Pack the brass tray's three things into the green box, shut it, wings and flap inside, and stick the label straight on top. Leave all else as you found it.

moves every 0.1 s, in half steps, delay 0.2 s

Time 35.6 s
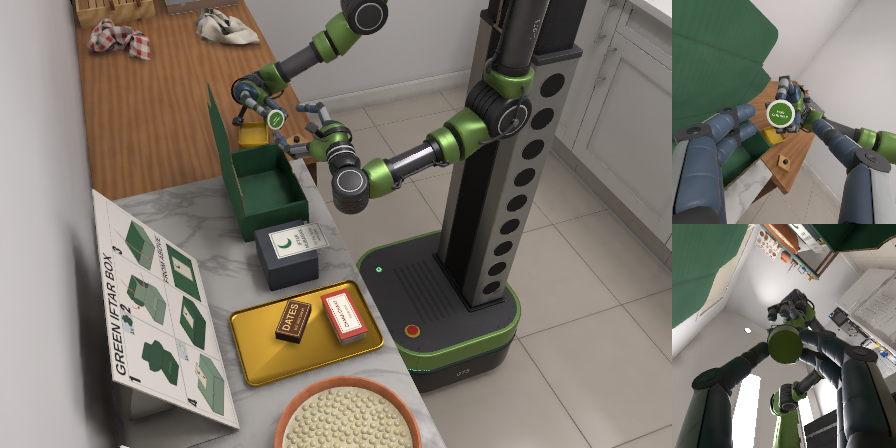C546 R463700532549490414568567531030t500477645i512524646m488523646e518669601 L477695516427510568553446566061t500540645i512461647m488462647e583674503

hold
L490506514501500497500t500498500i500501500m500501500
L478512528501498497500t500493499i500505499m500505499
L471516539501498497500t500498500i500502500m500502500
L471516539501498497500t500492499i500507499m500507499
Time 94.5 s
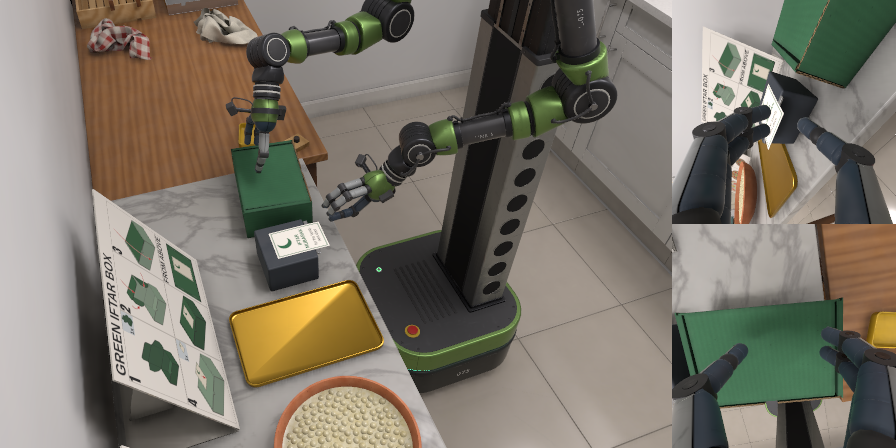C546 R454721525475597498476496597080t500450646i512548646m488547646e532672596 L499732485413532462520593531029t500524646i512477646m488478646e624666507

L509506468476512504500
L505502482
hold
hold
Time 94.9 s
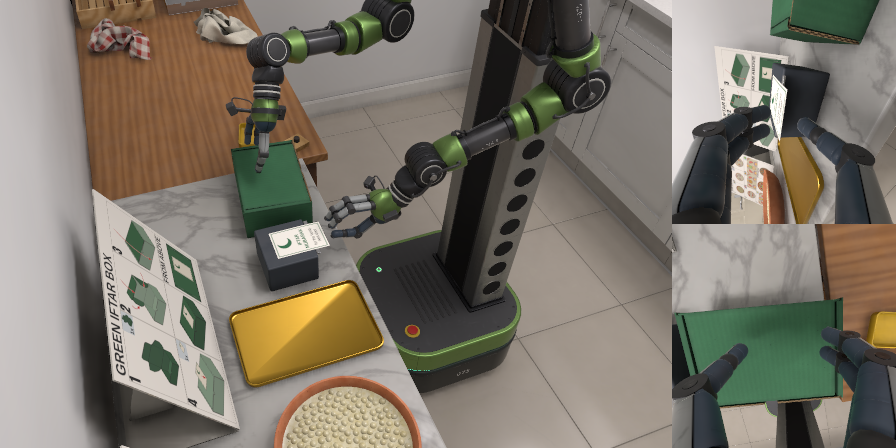C546 R454721525475597498476496597080t500450646i512548646m488547646e532672596 L501734476408522466520598510029t500524646i512477646m488478646e622666515

hold
R493490490501492497500t500503499i500495500m500495500 L491500497t500496500i500503500m500503500
R482482476504482492500t500511499i500488500m500487500 L479500492t500495500i500504500m500504500
R469474464506472487500t500512500i500488500 L471502488t500495500i500504500m500504500
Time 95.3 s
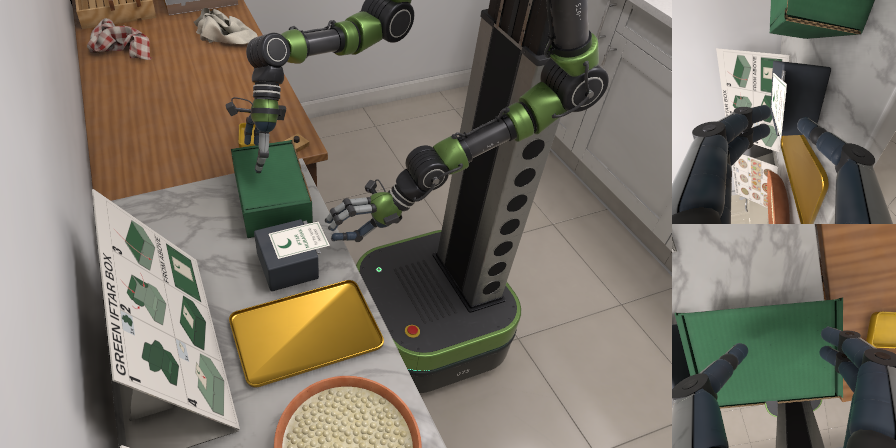C546 R454721525475597498476496597080t500451646i512548646m488547646e532672596 L501734475408521467519598507029t500524646i512477646m488478646e622666516

R465472457510468484500t500513500i500488500m500488500 L471502488t500499500i500500501m500501500
R468472458510470484500t500512500i500488500m500488500 L474502490t500493498i500505499m500505499
R475476468507476489500t500512500i500488500m500488500 L479502492t500499500i500502500m500502500
R488484483504486492500t500512500i500488500m500488500 L488500495t500494498i500505498m500504499
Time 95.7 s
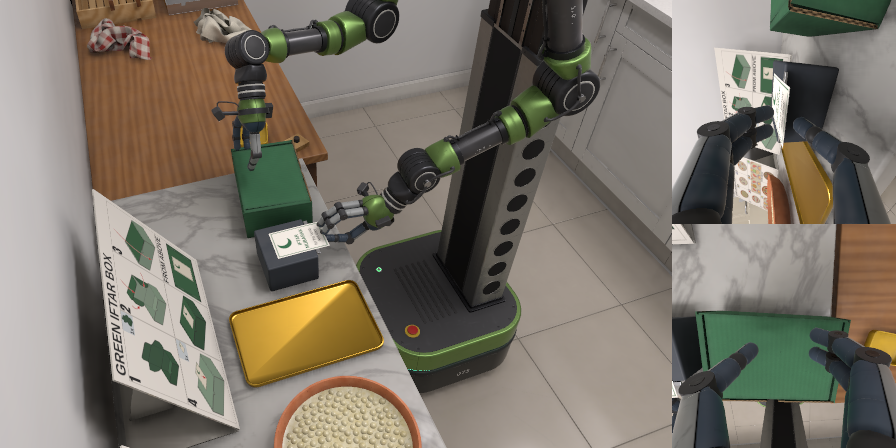C546 R448717518482598498460494591053t500464645i512535646m488534646e522668589 L496734473408521467519598507021t500519645i512480647m488481646e618668515

Rt500503500i500498500m500498500 L496498499t500502501i500500501m500500501
R503496501500498500500t500512497i500491498m500491498 Li500500501
Rt500502500i500499500m500499500 Li500499501
Rt500511497i500491498m500491498
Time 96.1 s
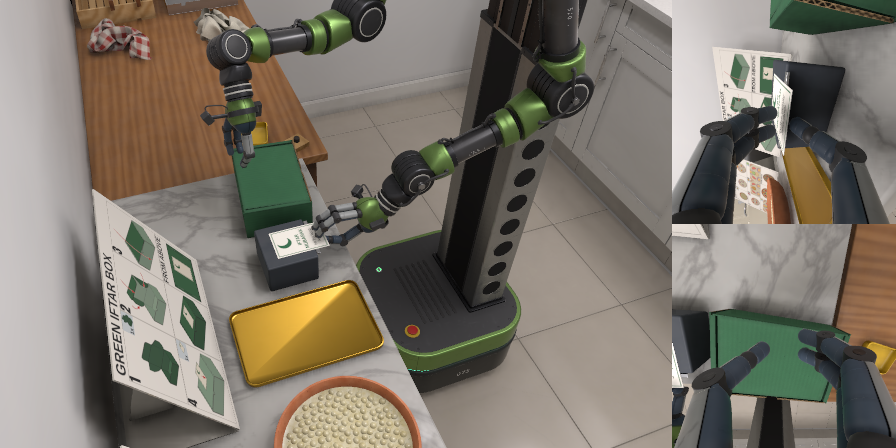C546 R446715515487599500452494587031t500475645i512524646m488523646e514664583 L493735472408521467519598507015t500516645i512484646m488484646e615669514

Rt500499501i500499501m500500501 Lt500496500i500505500m500505500
Rt500507498i500494499m500495499 Lt500495500
Rt500496502i500502501m500503501 Lt500495500i500506500m500506500
Lt500495500i500506500m500506500
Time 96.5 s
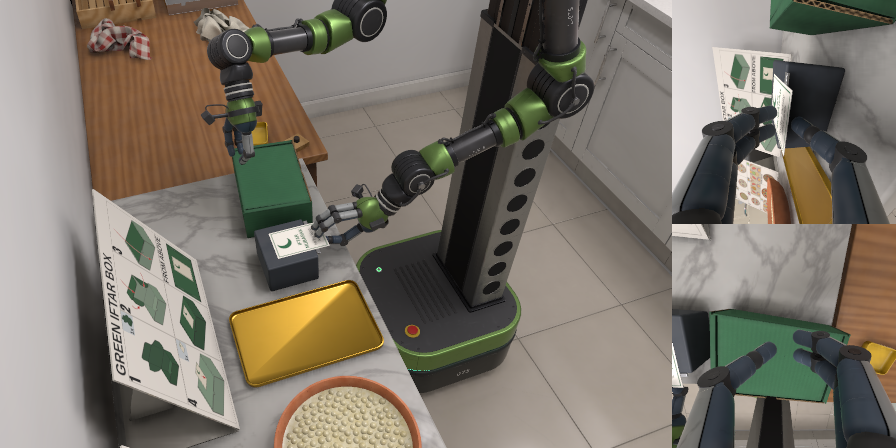C546 R446715515486599499451494587018t500483644i512518646m488518646e514664583 L493735472408521467519598507013t500516646i512485647m488485647e615669514

Rt500495502m500503501 Lt500495500i500506500m500506500
Lt500495500i500506500m500506500
L501496502t500495500i500505500m500505500
L501486502t500494497i500506497m500506497
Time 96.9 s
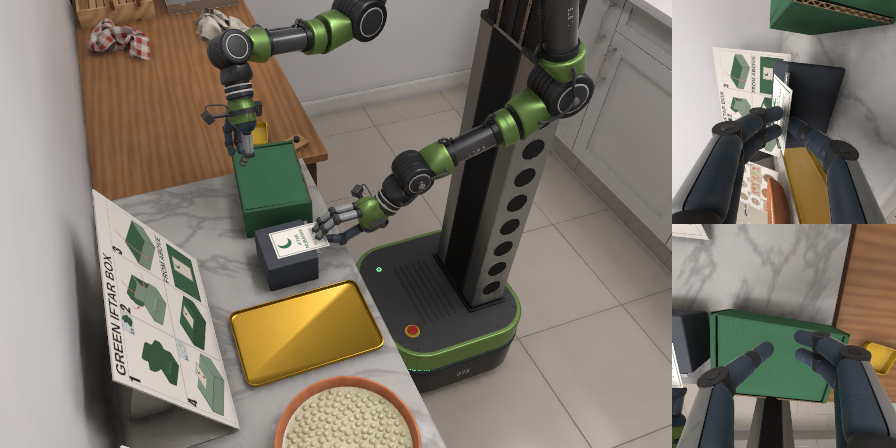C546 R446715515486599499451494587023t500480645i512520646m488520646e514664583 L493735472408521467519598507001t500510646i512492647m488492647e615669514

L503472501t500487492i500510494m500510494
L505458503t500482489i500514492m500514492
L509448503
L510440505t500484492
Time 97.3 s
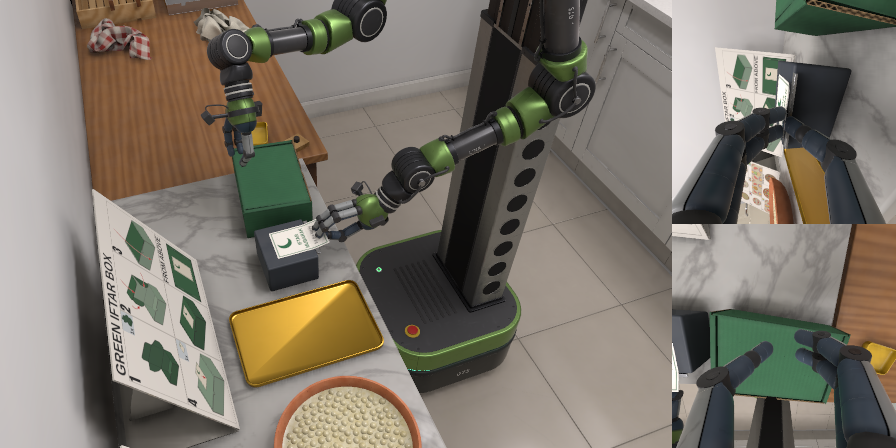C546 R446715515486599499452494587023t500479646i512520646m488520646e514664583 L493732472408521467519598507000t500507644i512494646m488494646e616668514

L510434505499502498500m500514493
L504428505499504496500
L496424508500504494500
L481436525502506493500
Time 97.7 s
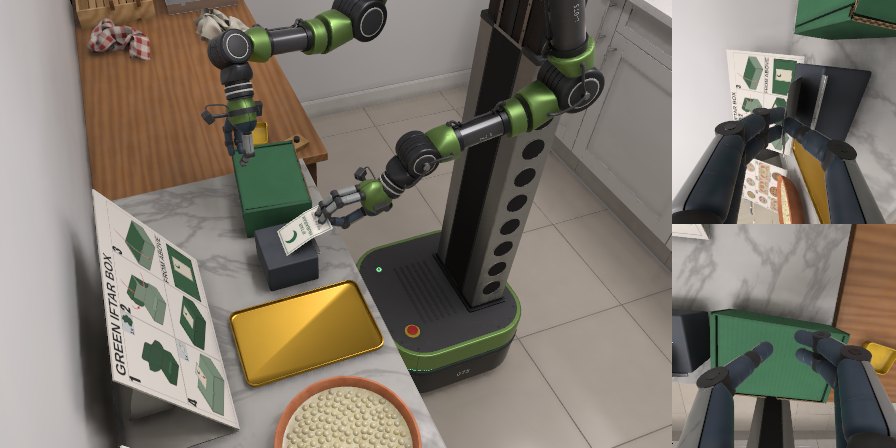C546 R446715515486599499452494587023t500479646i512520646m488520646e514664583 L495721473408522467520598507000t500506644i512495646m488494646e620667516

L465452547502506493500
L451474575502506493500
L442488594502506493500
L437498604504506492500
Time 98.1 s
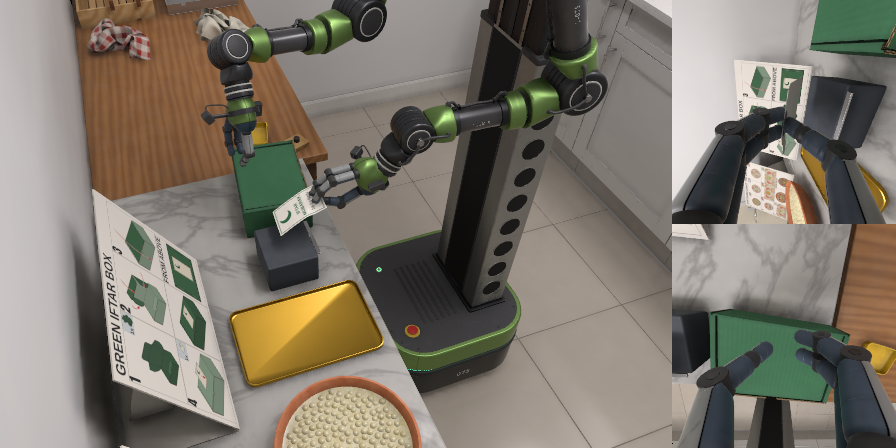C546 R446715515486599499452494587023t500479646i512520646m488520646e514664583 L490711478408526471525597507000t500506644i512495646m488494646e621666514

L436500607504506492500
L436502607502506493500
L442502607502506493500
L451504602
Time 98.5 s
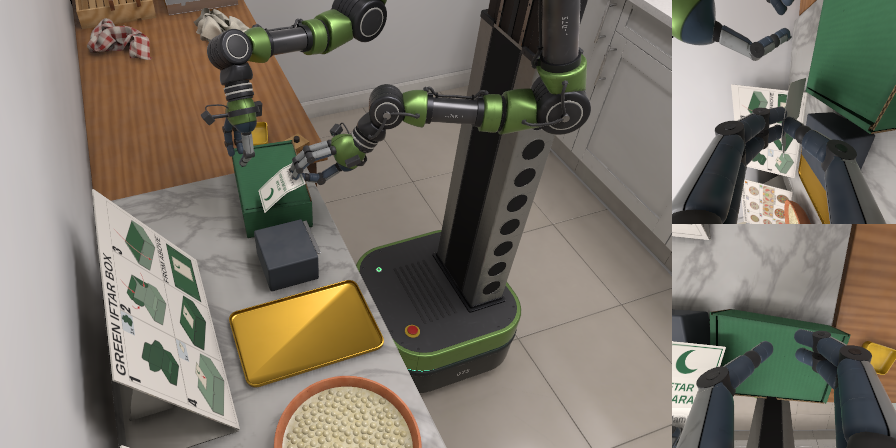C546 R446715515486599499452494587023t500479646i512520646m488520646e514664583 L479711496409531474530595508000t500506644i512495646m488494646e612670503

L461504595501504496500
L472506583
L482506569
L491504543502502499500
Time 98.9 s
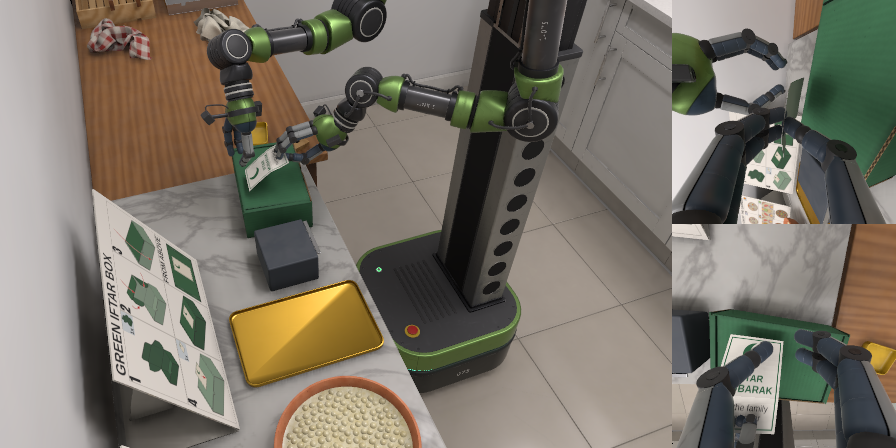C546 R446715515486599499452494587023t500479646i512520646m488520646e514664583 L470712514409534476533594508000t500506644i512495646m488494646e599673501

hold
L500500506
hold
L503498501
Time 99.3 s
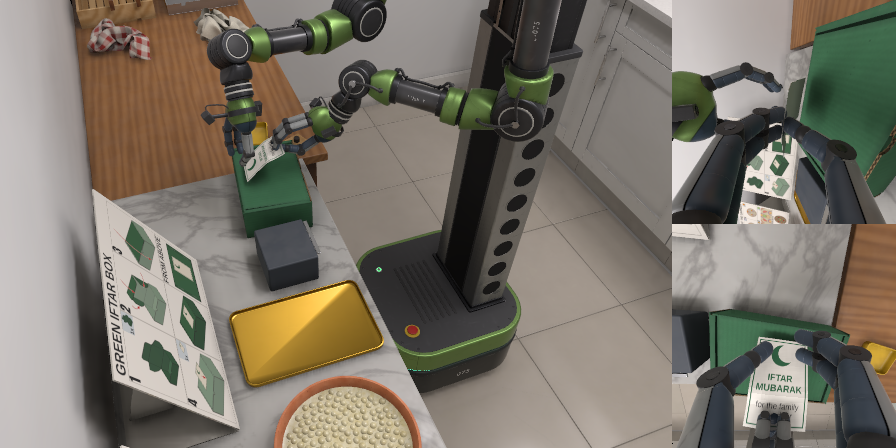C546 R446715515486599499451494587023t500479646i512520646m488520646e514664583 L468712521409534477533594508000t500506644i512495646m488494646e593674501

R503502501 L502500499
R508510504 L501512496500502500500
R516520505 L498526494
R523528505 L501530496500502500500
R525532505 L506526498
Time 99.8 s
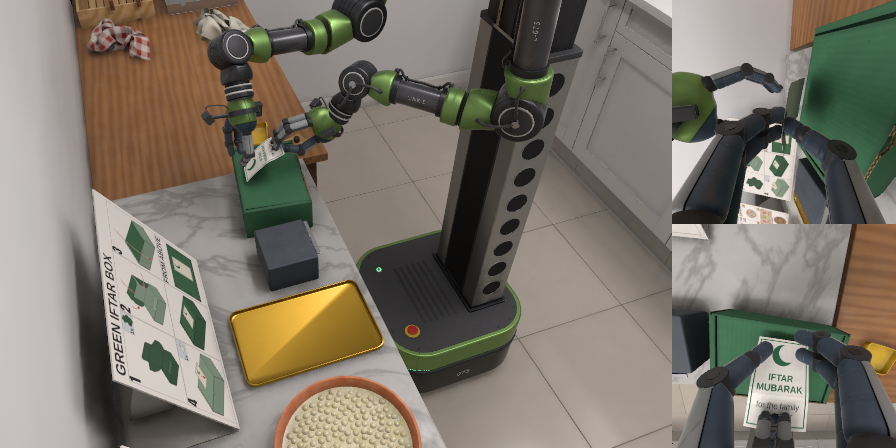C546 R446716515486599499452494587023t500479646i512520646m488520646e514665583 L468713521409534477533594508000t500506644i512495646m488494646e593674501

R521532506 L511524501
R518532505 L514524504
R512530505 L514524504
R507528502 L512522505
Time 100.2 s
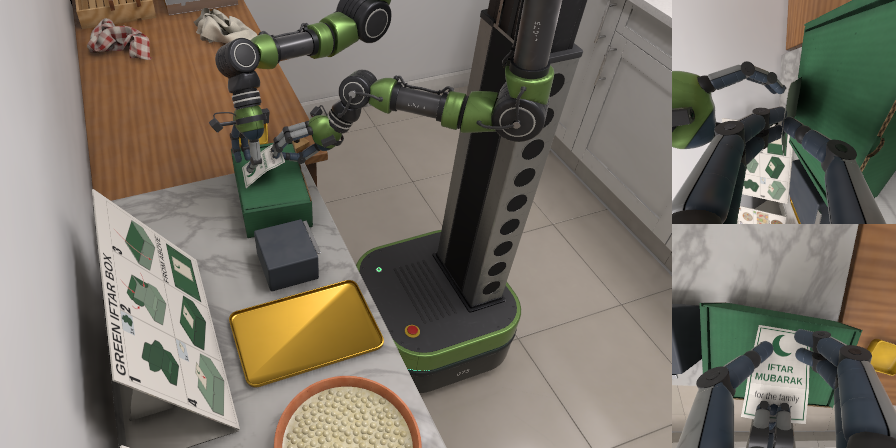C546 R450721516486599499452494587023t500479646i512520646m488520646e517666585 L468718520409534478533594508000t500506644i512495646m488494646e594674501

R503524501
R503520501 L504506501
R503516501
R503514501
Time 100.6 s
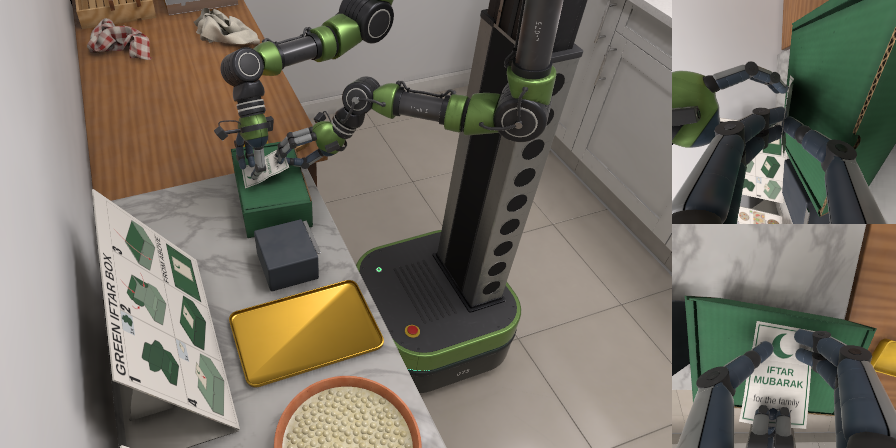C546 R451727517486599499451494587023t500479646i512520646m488520646e518667585 L470722521409534478533594508000t500506644i512495646m488494646e595673501

R501510502
hold
hold
R503506503 Lt500489495i500510496m500511495
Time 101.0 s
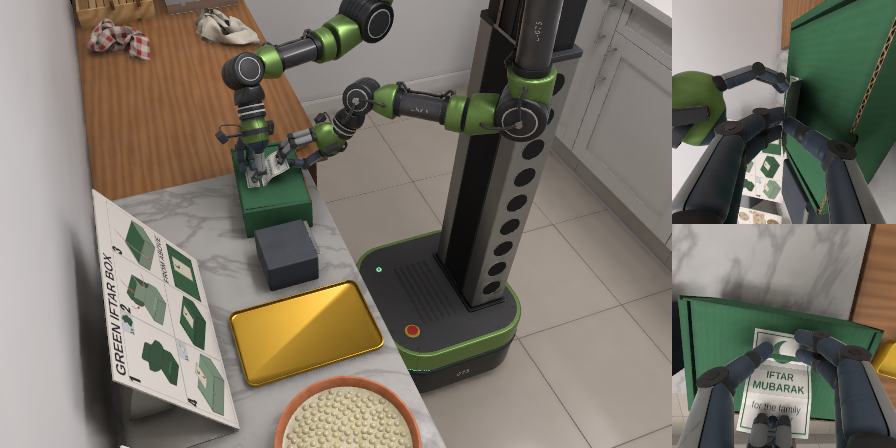C546 R451729516486599499451494587023t500480645i512520646m488520646e518667585 L470723521409534478533594508000t500506644i512495646m488494646e595673501

Rt500498501 Lt500496498i500504498m500504498
R506506504 Lt500501500i500499500m500499500
R508506506t500497501 Lt500502500i500498500m500498500
R510506505 Lt500503500i500497500m500497500
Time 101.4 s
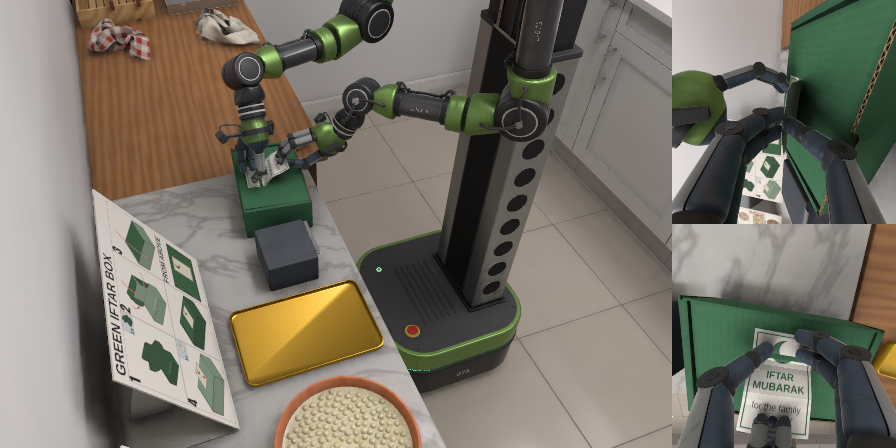C546 R451729517486599499451494587023t500480645i512520646m488520646e518667586 L470723521409534478533594508000t500507644i512494646m488494646e595673501

R512506505 Lt500504500i500496500m500496500
R514506504 Lt500512501i500489500m500489500
R514506506t500497501 Lt500514501
R514506506t500496501 Lt500514501
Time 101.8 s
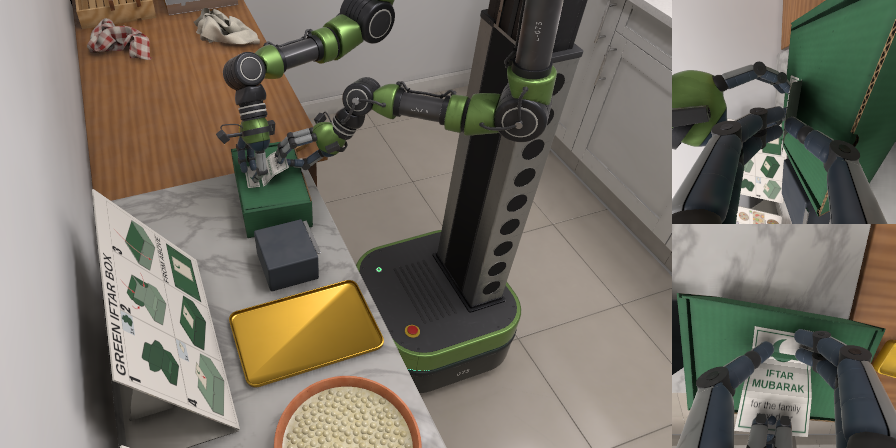C546 R452729517486599499452494587023t500480645i512520646m488520646e519667586 L470723521409534478533594508001t500510644i512491646m488491646e595673501

R516506505 Lt500510500
R519506507 L503500503
R523506507 L507498502t500502500
R526506508t500496502 L511498503t500499501
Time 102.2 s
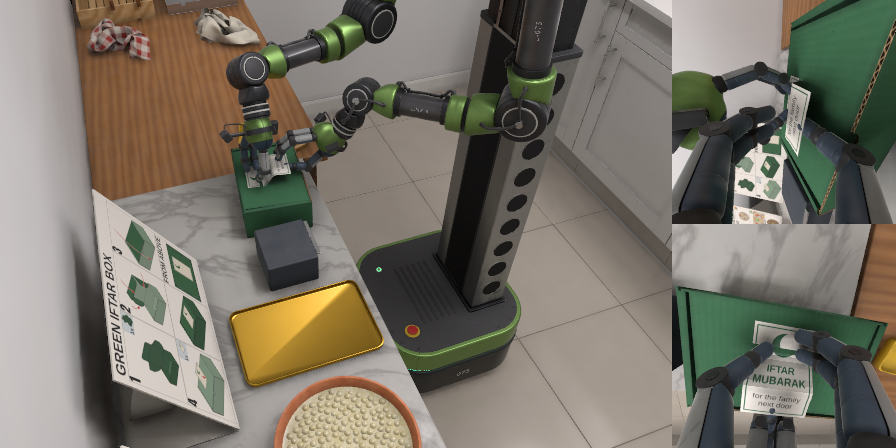C546 R454729517486599499452494587023t500480645i512520646m488520646e521668587 L470723521409534478533594508026t500525645i512482646m488482646e595673501

R528506508 L514496504t500498501
R526506508 L521496506t500497500
R523506507 L528494508t500496500
R521506508 L537494509t500496500
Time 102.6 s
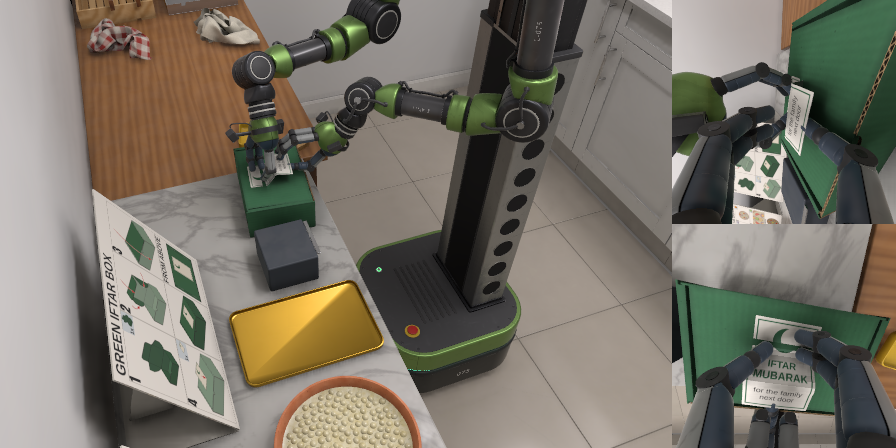C546 R457729518486599498452494587023t500479645i512520646m488520646e524669589 L471722521409534478533594508027t500526646i512482646m488482646e596673500

R521508508 L545492509
R526506508501500502500 L558490504t500497500
R530506509500500506500t500496501 L568486497
R537508511501500508500 L579482483
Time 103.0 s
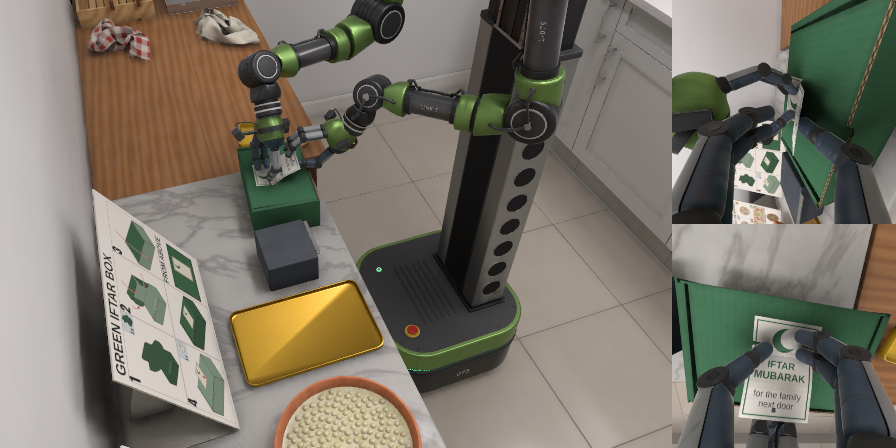C546 R460729519486599499452494587024t500479646i512520646m488520646e526670590 L477721522409535478534594508024t500523646i512482646m488482646e600673498

R549508514499498511500 L579482470
R554508516499498511500 L575480459
R551508515499498511500 L567480455
R533508512 L546486466
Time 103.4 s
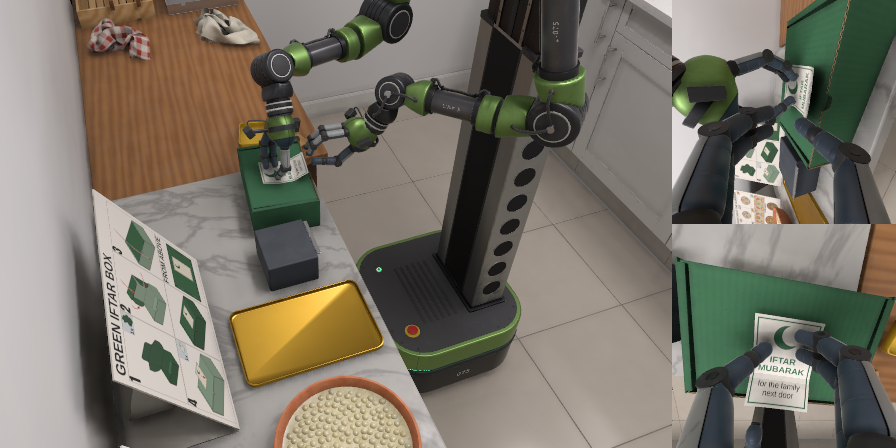C546 R465729520482598497452493587024t500479646i512520646m488520646e532672594 L490719520409535478534594508021t500520646i512482646m488482646e610670491

hold
R508506504t500497501
hold
hold
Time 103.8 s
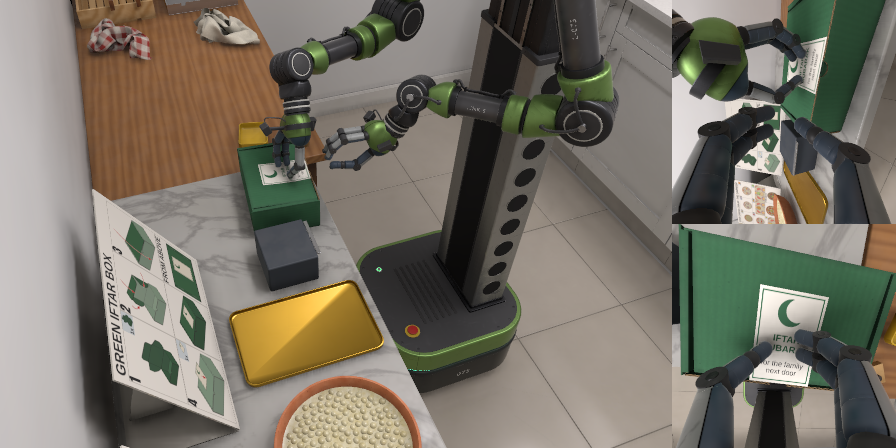C546 R472729522477597496452492587024t500478646i512520646m488520646e538673599 L499716514409534478533594508021t500520646i512482646m488482646e620666487

R499506503
R492506501
R485506499
R480506496
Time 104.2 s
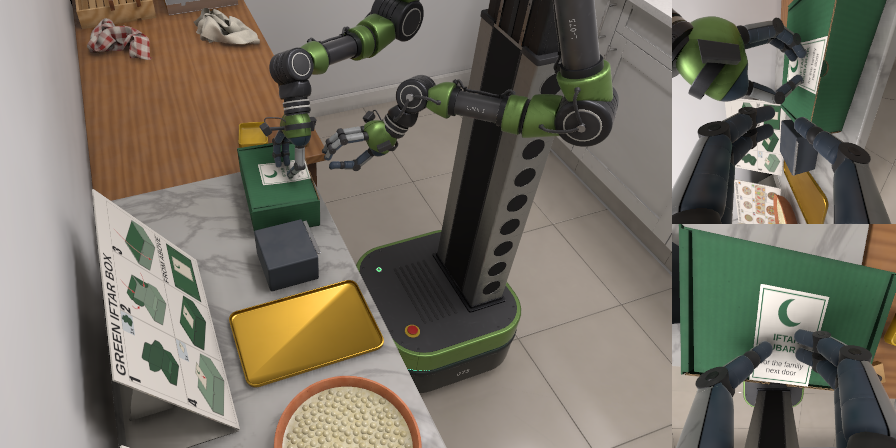C546 R472729522477597496452492587024t500479646i512520646m488520646e538673599 L499716514409534478533594508021t500520646i512482646m488482646e620666487

R475508495t500498501
R478508497
R483508499
hold
